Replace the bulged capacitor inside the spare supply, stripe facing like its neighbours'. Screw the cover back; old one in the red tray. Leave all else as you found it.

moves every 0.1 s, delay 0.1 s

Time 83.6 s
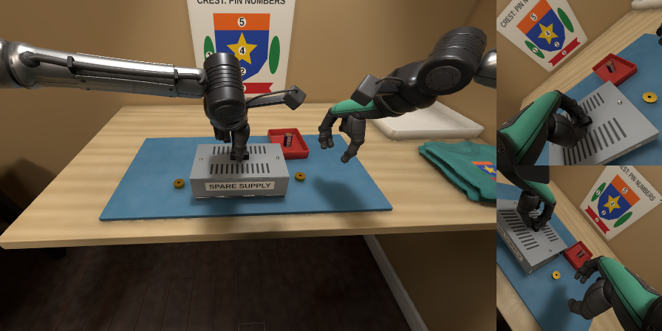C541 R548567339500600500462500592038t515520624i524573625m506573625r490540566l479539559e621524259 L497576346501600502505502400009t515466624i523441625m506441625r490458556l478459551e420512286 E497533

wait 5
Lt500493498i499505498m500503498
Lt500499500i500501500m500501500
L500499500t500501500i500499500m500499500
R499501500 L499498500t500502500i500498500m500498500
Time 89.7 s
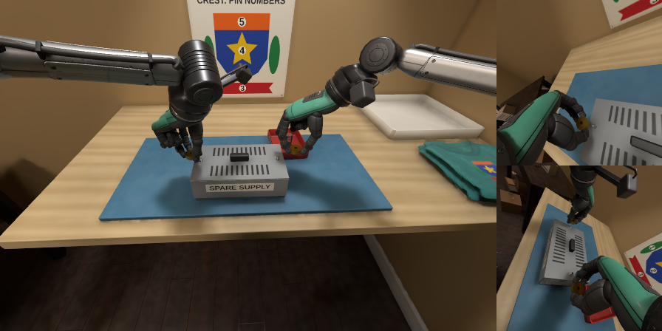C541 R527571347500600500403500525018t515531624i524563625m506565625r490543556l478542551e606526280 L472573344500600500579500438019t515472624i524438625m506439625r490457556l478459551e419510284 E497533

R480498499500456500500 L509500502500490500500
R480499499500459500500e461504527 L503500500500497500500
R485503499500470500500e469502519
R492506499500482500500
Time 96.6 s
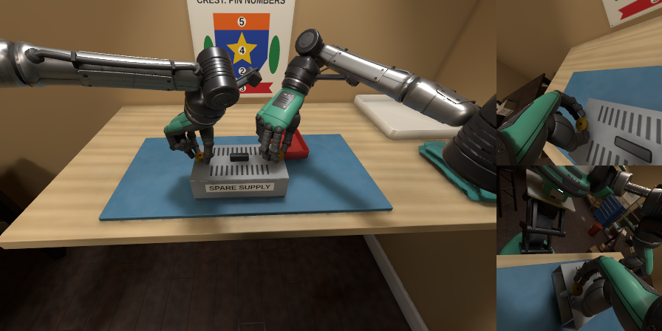C541 R519575346499600499444499417025t515527624i523567625m506566625r490540566l478539559e572534298 L474575345501600501585500447024t515474624i524435626m507434626r490460566l479461560e423513287 E497533

R500499500501501498500t500499500i500496500 L500500499499501501500t500495499i499502499m500501499r500500499l500500499
R501499500501522498500t500501500i500501500m500499500e524497494 L500500499500522500500t500489497i499504498m499503498r500500497l500500497
R501499500501537499500t501506499i500500499m500498499r500500499l501500499 L500500498500537500500t501484495i499507498m499507497l501500497
R501500500501548500500t501511497i499497499m500496498r500500497l501500497 L499500498500547500500r500500497e461500481
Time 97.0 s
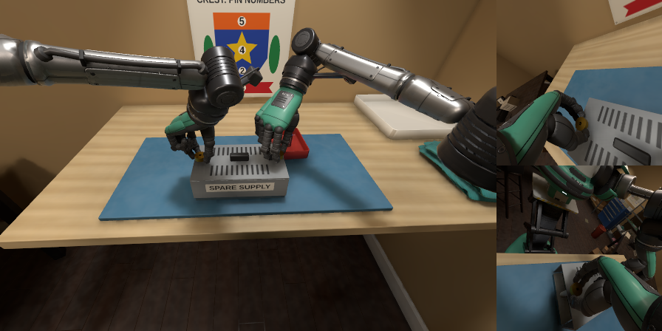C541 R519575346500600500425500433022t515527624i524565625m506564626r490540566l479539559e579533297 L474575345500600500569500428019t517471624i523437625m506436624r490460564l479461557e417512285 E497533

R500500500501554500500t501515496i499494499m500492497 L499499499500554500500t500485496i499507498m500506498r500500497l501499498
R500500500500557500500t501514496i499494499m500491496r500500497e550494473 L499499499500557500500t499486496l501500498e455509475
R500500500501557500500m500490496r500500497l500500498 L499499499500556499500i499508498r500500497l500500498
R500500500501554500500t501515496i499493498m499489496l501500498 L499499499501553499500r500500497l500500498e470514479
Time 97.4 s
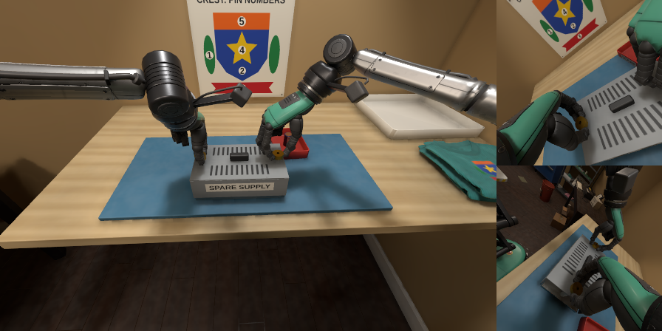C541 R519575346501600500400501508019t515530624i523564625m507564625r490540562l479539556e599531286 L474575345500600499496499400018t517470624i523437625m506436624r490460561l479461555e400516275 E497533

R500500500501551501500r500500497l501501498 L499499499501550499500
R501500501501548501500m499490496r500500497l500501498 L499498500501548499500r500499497l500499498
R501500501501546500500e505482492 L499498500501547499500
R500500501501547500500r499501498l500500498 L499498500501547499500
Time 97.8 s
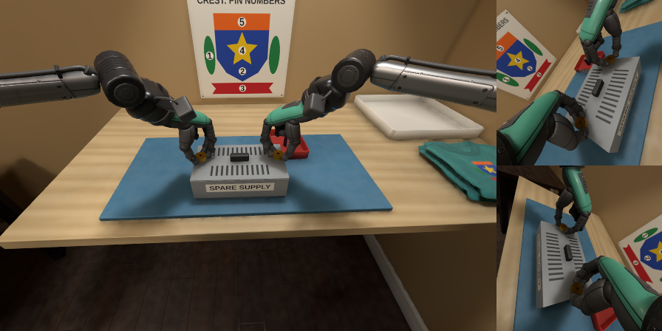C541 R519575346500600499430500571018t516530624i523563625m506563625r491540559l479540553e605525280 L474576344499600500431499427018t516469623i524437625m506436625r490459557l479460552e394523272 E497533

R500500501501548500500e490492507 L500498501500547500500t499488496m500508497r499499499l500499499e502512504
R500500501501550500500t500516495r500501498l500501498 L500498501500549500500e516521519
R500500501501553500500 L500498501500553500500
R500499501501555500500 L500498501500556499500r500498499l500499499
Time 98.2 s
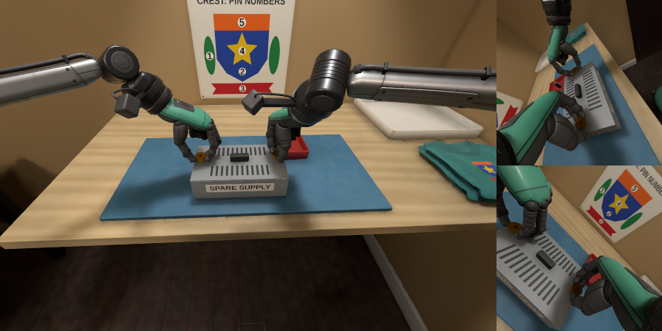C541 R519575346500600499496501600018t516529624i523563625m506563625r490541557l478541551e598521285 L474576345499600500400499492018t516470624i524437625m506436625r490459557l478459552e400531279 E497533

R500499501501556500500r499502499e456488522 L500498501500557499500e545505530
R500499500501556500500e452487520 L501498501500556500500
R499499500500553500500 L501498501501553500500
R499499500500545500500e458491511 L501498501500545500500
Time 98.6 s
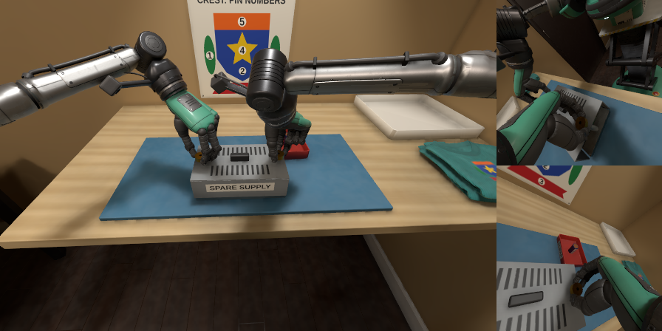C541 R519575346500600500570500572018t515529624i523562625m506563625r490543556l478541551e580517294 L474576344500600500426500567018t516470623i524437625m506436625r490457556l478458551e421533291 E497533

R499499499500527500500 L501498501500527501500
hold
Rt501511497i500498499m500493497
Rt501510497i500497499
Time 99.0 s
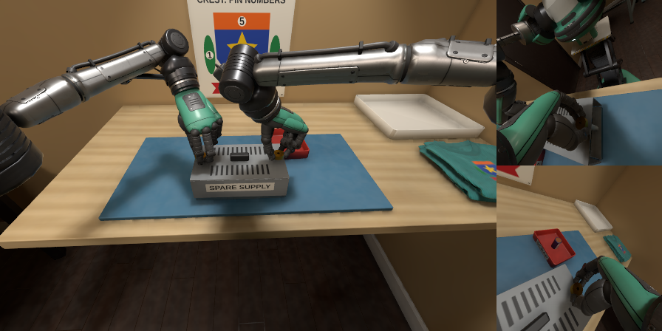C541 R519575346500600500585500553019t514530624i523563625m506564626r490543556l478541551e573515295 L474576344500600500444500583018t517470623i524437625m506436625r490457556l478458551e429532293 E497533

L500500500500500500500
hold
L500499500
hold
L500500500500500500500
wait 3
R500499500500501500500t501509498 L500498500t498489497m500506497
Rt500504499i500498500m500497499e496494499 L501498500t499495499i499503499m500503499
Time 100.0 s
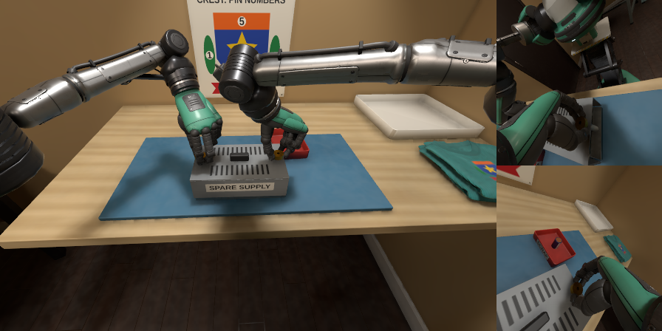C541 R519575346500600500585500553019t514530624i524563625m506564626r490543556l478541551e573515295 L474576344500600499444501583018t517470623i524437625m506436625r490457556l478458551e429533293 E497533

R500498500500497500500t500499500i500501500m500501500 L501498500501497500500t500501500i500499500m500499500
R500498500500491500500e505492496 L501498500501491500500
R501499500500479500500t500498500i500502500m500502500 L500498500500479500500t500501500i500498500m500498500
R501500500500466500500t500498500i500503500m500502500 L500499499500466500500t500502500i500498500m500498500
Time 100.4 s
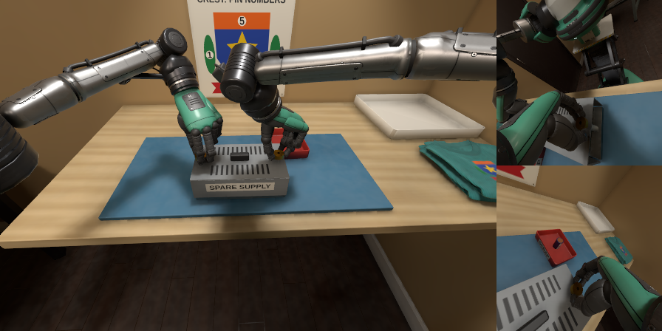C541 R519575346500600500579500561022t514528624i524564625m506566626r490543556l478541551e576512293 L474576344500600500436500577022t516472624i524435625m506435625r490457556l478458551e424533292 E497533

R501501500499455500500t500497500i500504500m500504500 L500500499500454500500t500504500i500497500m500497500e451502480
R501500500499447500500t500497500i500502500 L500499499499447499500t500503500i500497500m500497500
R501500499500444500500t500498500i500501500 L499499498499444499500i500497500r500501502l500501501
R502499499500444500500i500501500m500502500r500498503l501498502e543513478 L500499498500444499500t499501500m500498500r500502504l500501503e457490467
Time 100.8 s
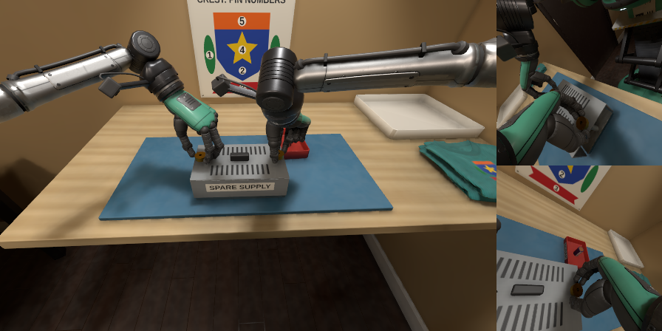C541 R519575346500600499522501598029t515524624i524568625m506569626r490543556l478541551e594515286 L474575344499600500402499518029t516475624i524432625m506431625r490457556l478458551e404533282 E497533

R502500499500446500500i500502500r500498506l500498505 L500499499500447499500i500498500r500503505l500501504
R501500500500449501500r500499504l501498505 L500499499500450499500t499501500r500501506l501502506
R501501500499452501500t500499500r500500503l500500503 L500501499500452499500
R501500501499453501500r500500502l500500502e508513497 L501500499500454499500r500500504l500500502e495478490
